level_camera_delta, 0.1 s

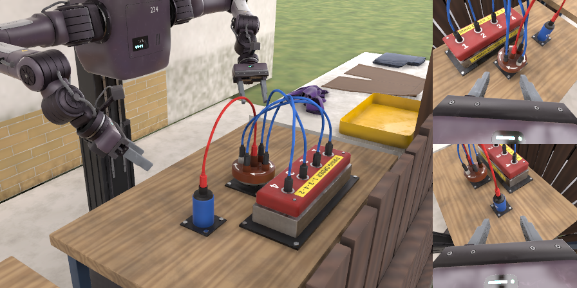R -165 437 879, 64 71 30, 41 1 -91, 60. L 124 453 1339, 12 71 -70, -99 0 -17, 60. Base. Camera 1534, 0 42 91, 100 -1 0

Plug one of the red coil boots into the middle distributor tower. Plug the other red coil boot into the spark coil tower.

done
